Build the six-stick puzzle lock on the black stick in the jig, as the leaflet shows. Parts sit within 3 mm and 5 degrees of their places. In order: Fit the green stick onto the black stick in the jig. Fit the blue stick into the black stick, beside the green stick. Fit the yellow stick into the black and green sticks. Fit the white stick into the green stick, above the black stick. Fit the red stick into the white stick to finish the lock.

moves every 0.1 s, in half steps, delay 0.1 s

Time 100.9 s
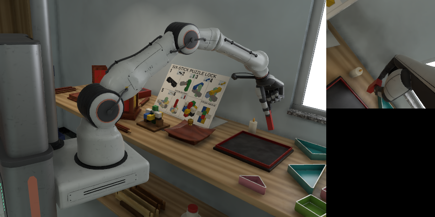C519 R635608579527595486556496582009t521543677i523585678m509562599r486558588l469557579e518523503

R488490490499496496500
R477480484498492490500
R462470481497488486500
R450470483497484482500
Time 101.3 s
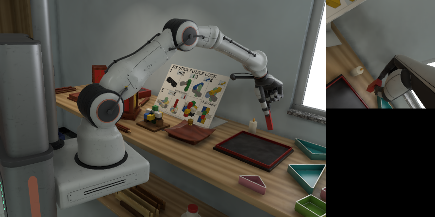C519 R632606577532594486553495585009t521543677i523585678m509562599r486558588l469557579e513515500

R437470488494480479500
R427470494493476475500
R421474501493476473500
R420478505493476473500
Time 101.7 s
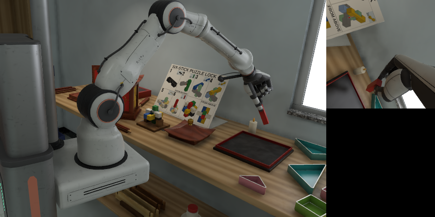C519 R619599575551585489537490592009t521543677i523585678m509562599r486558588l469557579e499501494

R417482512491476473500
R419484514491478473500
R416488516491478473500
R412488519491478473500
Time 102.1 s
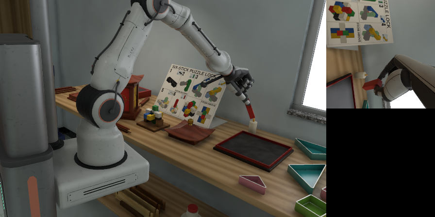C519 R602594578570571495518489598009t521543677i523585678m509562599r486558588l469557579e487493490

R410490521491478473500
R407492524493478473500
R405494524493476473500
R405494524493474475500
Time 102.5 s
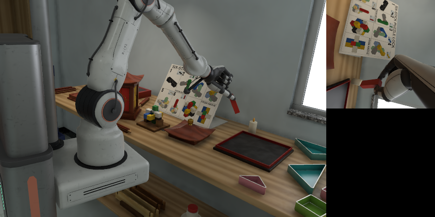C519 R582592584584554504500494600009t521543677i523585678m509562599r486558588l469557579e477490487

R403494525496474478500
R401494525496474480500
R403496523499472484500
R405496523502472487500
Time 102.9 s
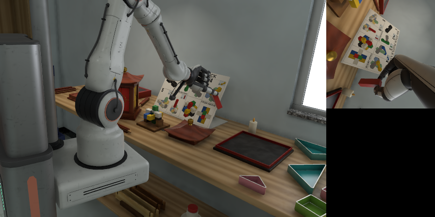C519 R561590590590539519480499598009t521543677i523585678m509562599r486558588l469557579e471487484

R404496521503470493500
R404498519504470497500
R405498516502468502500
R407498514502468508500
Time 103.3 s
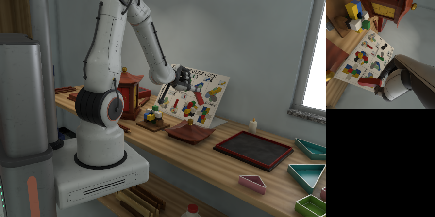C519 R540589595586534539459499591009t521543677i523585678m509562599r486558588l469557579e466486480

R406498510501468514500
R406498508499468518500
R409496505494470523500
R414496500489472527500
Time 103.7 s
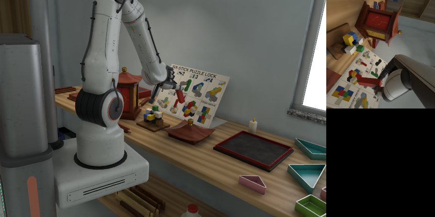C519 R518589598571541557439494579009t521543677i523585678m509562599r486558588l469557579e462484473

R420498497483474526500
R427500494478480523500
R439498491477486517500
R453498491480492512500
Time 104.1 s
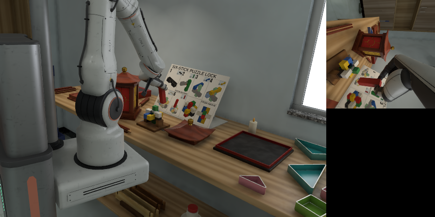C519 R500590598553559561428493569009t521543677i523585678m509562599r486558588l469557579e458484466

R468498494483496507500
R481498496489498504500
R493496497494500503500
R500498498
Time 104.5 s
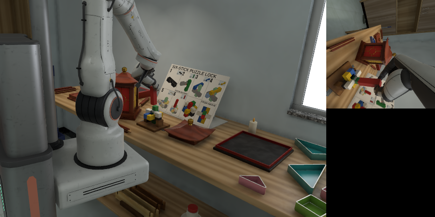C519 R493590596548568556426497568009t521543677i523585678m509562599r486558588l469557579e457484464

hold
hold
hold
hold
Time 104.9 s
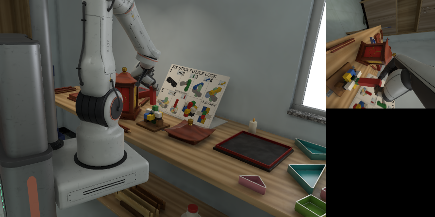C519 R493590596548568555427497568009t521543677i523585678m509562599r486558588l469557579e457484464

hold
R502498498
hold
R502498498
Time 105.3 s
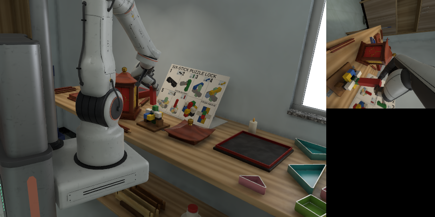C519 R493590596548568555427497568009t521543677i523585678m509562599r486558588l469557579e457484464

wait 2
R500504500t500507498i501494498l501500500
R498510502498500502500t500510497i501491497m500500497r500501497l501501498
R497516505499502504500t500511497i501491497m500500496r500501496l501501497
R495518507499502506500i501491497m500500496l501501497
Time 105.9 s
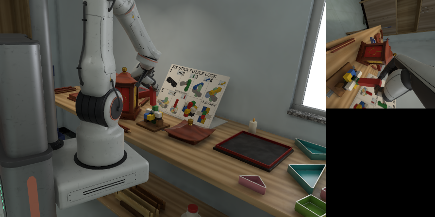C519 R493592597547569554427497568008t520544676i523584678m509563597r486558586l470557578e458484466

R495520507499502506500t501510498m500500496r499501496l500501497
R497518507499502506500m500500496r499501496l500501497
R497516505499502504500m500500496l500501497
R497510505m500501497r500502498l500501498
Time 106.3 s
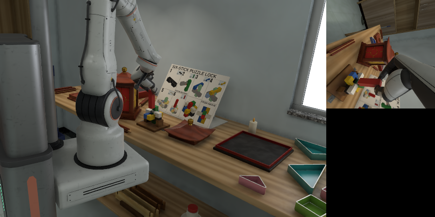C519 R492597599545572553428494569008t520544676i523584678m510563592r486559581l469559574e460484471

R498504500500500502500
R500500498
hold
hold
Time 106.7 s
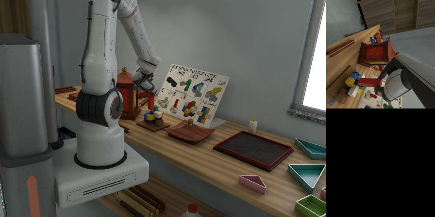C519 R492598599545572553429493570008t520544676i523584678m510564590r486561580l469560573e460484472

R507504505500502502500
R512510510501506504500
R512512510
R505510503
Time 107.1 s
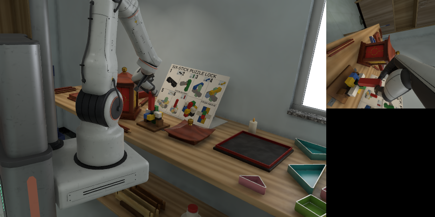C519 R493600601545573551431492572008t520544676i523584678m510564590r486561580l469560573e461485475

R502506500r500501499
R502506498
R502508498
R502508498
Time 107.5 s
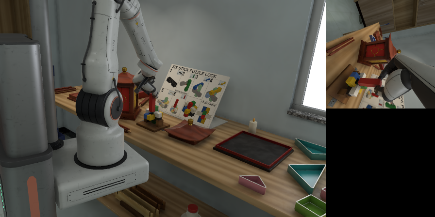C519 R494602601545573552431492571008t520544676i523584678m510564590r486561580l469560572e462485477

R500512498
R500516498
R500512498
R502504498
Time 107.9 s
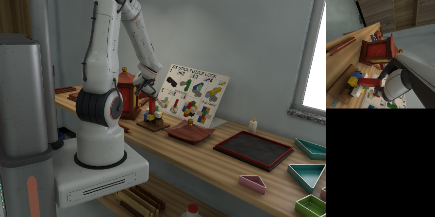C519 R494605602545573551431492572008t520544676i523584678m510564590r486561580l469560572e463485479

hold
hold
R501500496502500500500
R503502493
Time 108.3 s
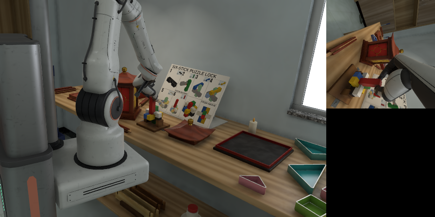C519 R494606601545573552430492571008t520544676i523584678m510564590r486561580l469560572e463485479

R503504495
R502506498
R502510498
R500512498
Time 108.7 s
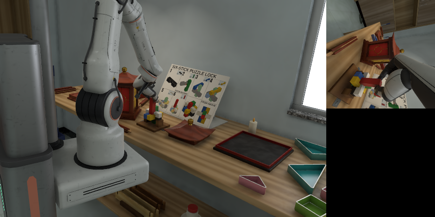C519 R494607601545573552430492571008t520544676i523584678m510564590r486561580l469560572e464486481

R500508498
hold
hold
R500514498500500498500
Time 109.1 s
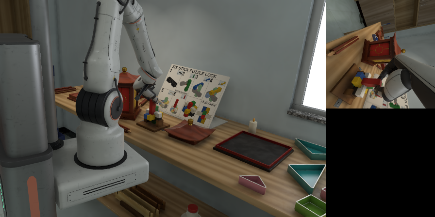C519 R494609601545573552430492571008t520544676i523584678m510564590r486561580l469560572e464486482

R500530498
R500538498t502511497i501490497
R502536498t502510497i501491497
R502530498
